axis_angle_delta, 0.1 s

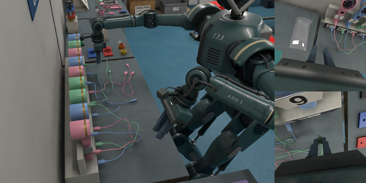R 556 -450 66, 5 -1 -100, 0 -100 1, 16. L 436 350 220, 52 0 -86, 0 -100 0, 23. Base. Camera 627 926 791, -17 -80 -57, -98 22 -1

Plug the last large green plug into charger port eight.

right position: 1.1 0.0 -0.1; rotation: 0.04 -1.00 0.00 13.2; gripper: 0.9
left position: 0.0 0.0 0.0
